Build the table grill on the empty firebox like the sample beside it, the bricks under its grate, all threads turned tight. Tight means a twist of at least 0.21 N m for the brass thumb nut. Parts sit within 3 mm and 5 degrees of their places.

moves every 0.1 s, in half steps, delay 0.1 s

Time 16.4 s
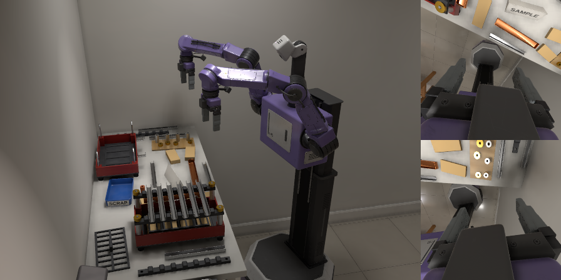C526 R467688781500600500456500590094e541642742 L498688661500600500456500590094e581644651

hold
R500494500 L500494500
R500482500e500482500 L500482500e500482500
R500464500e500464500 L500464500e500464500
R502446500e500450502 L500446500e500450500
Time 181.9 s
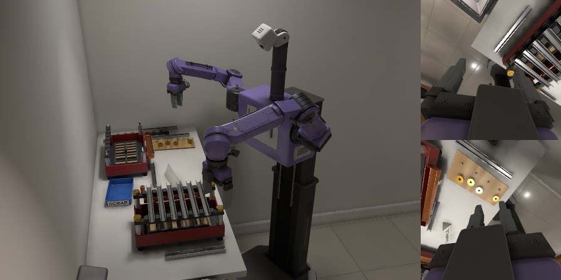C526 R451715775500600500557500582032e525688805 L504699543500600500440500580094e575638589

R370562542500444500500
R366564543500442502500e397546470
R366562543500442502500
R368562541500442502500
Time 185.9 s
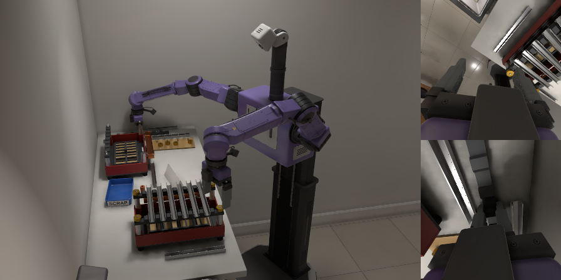C526 R396764793500600500480500598022e477690785 L504699544500600500440500580094e575638589

R502368498
R503346495498498502500
R504346491500494502500
R507356470500478500500
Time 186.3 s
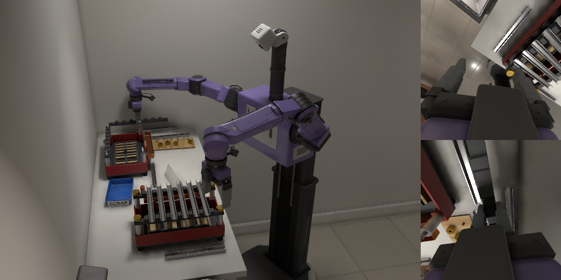C526 R396742792500600500480500598022e480689788 L504699544500600500440500580094e575638589

R512376444500462500500
R519408414500442502500
R525442394500428502500
R530474380500420502500
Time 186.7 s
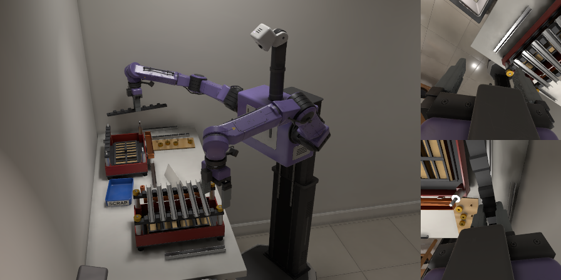C526 R398722782500600501455499589022e480687787 L504699544500600500440500580094e575638589

R529490376500418500500
R529498376498418500500
R530500378498418498500
R530500378500418498500
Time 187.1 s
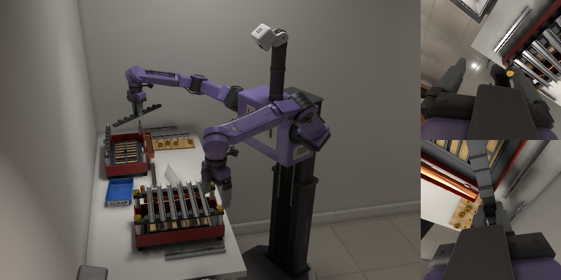C526 R403722760499600500417499555022e480688788 L504699544500600500440500580094e575638589

R529498376500418500500
R530498378500420500500
R529498383498424500500
R525498404498436500500
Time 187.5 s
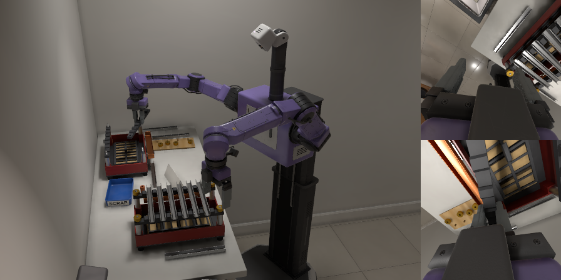C526 R408723738500600500400500507022e477685785 L504699543500600500440500580094e575638589

R518498428498452500500
R511496460500474500500
hold
hold
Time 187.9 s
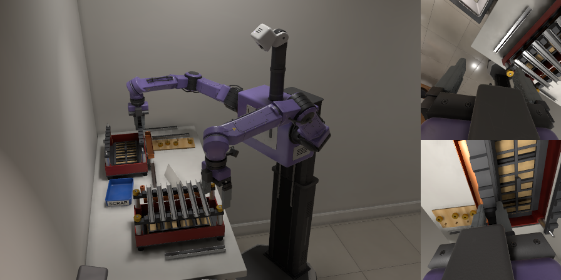C526 R410724726500600500402500480022e474682781 L504699543500600500440500580094e575638589

R502492500
hold
hold
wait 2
R504492499
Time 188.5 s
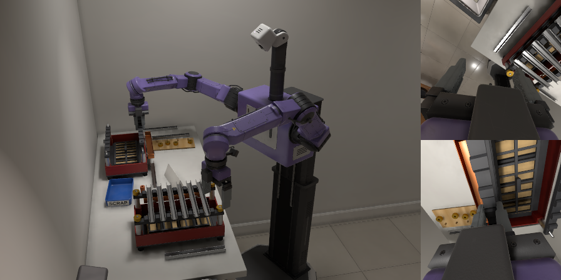C526 R410723726500600500402500480022e473682781 L504699543500600500440500580094e575638589

hold
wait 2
R504504499
R504516499
R504522501
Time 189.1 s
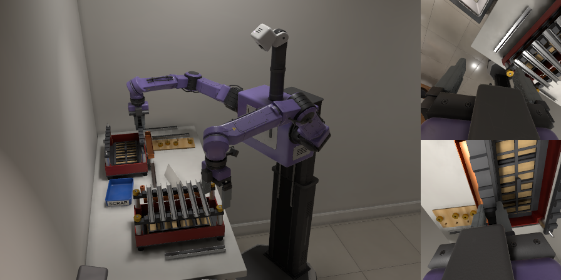C526 R411723726500600500402500480022e473682781 L504699543500600500440500580094e575638589

R502518502
R502514500
R502514500
R502508500
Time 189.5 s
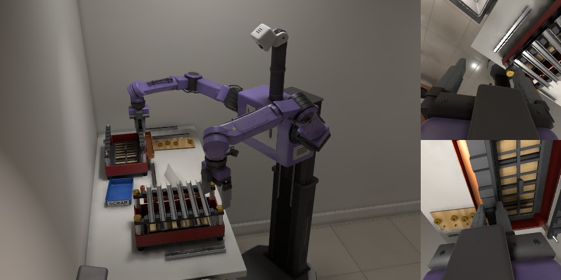C526 R411728726500600500402500480022e474683781 L504699544500600500440500580094e575638589

hold
hold
hold
R502504500
R502514500
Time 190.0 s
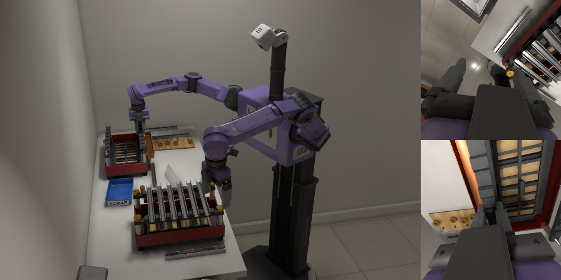C526 R411730726500600500402500480022e474683782 L504699544500600500440500580094e575638589

R502522500
R502520500
R504514499
R504508499
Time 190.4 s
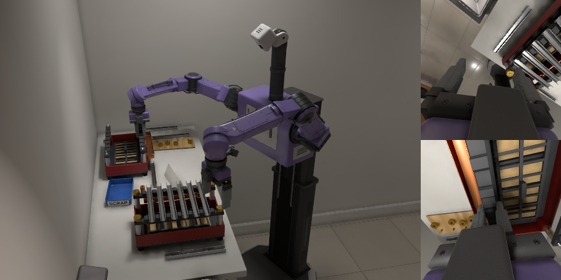C526 R411734726500600500402500480022e474684782 L504699544500600500440500580094e575638589

R502502500
hold
hold
hold
